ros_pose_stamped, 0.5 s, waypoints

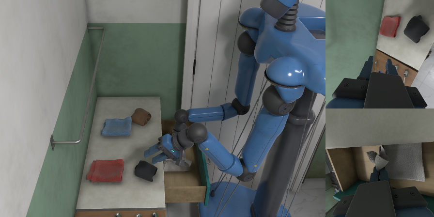R 403 -62 712, 12 39 -92, 11 -92 -37, 8. L 534 226 1020, 76 -9 -64, -64 0 -77, 39. Base. Camera 543 1187 2014, -4 -79 -62, -100 4 2
right_pose: {position: {x: 0.4027, y: -0.0620, z: 0.7116}, orientation: {x: -0.978, y: -0.042, z: -0.068, w: 0.194}}
right_gripper: {position: 0.0080}
left_pose: {position: {x: 0.5341, y: 0.2264, z: 1.0195}, orientation: {x: -0.628, y: 0.653, z: -0.328, w: 0.269}}
left_gripper: {position: 0.0388}
base: {forward: 0.0000, left: 0.0000, turn_left: 0.000}

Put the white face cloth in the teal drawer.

right_pose: {position: {x: 0.4075, y: -0.1052, z: 0.6942}, orientation: {x: -0.949, y: -0.013, z: -0.088, w: 0.303}}
right_gripper: {position: 0.0064}
left_pose: {position: {x: 0.5341, y: 0.2264, z: 1.0194}, orientation: {x: -0.628, y: 0.653, z: -0.328, w: 0.269}}
base: {forward: -0.0001, left: 0.0000, turn_left: 0.000}
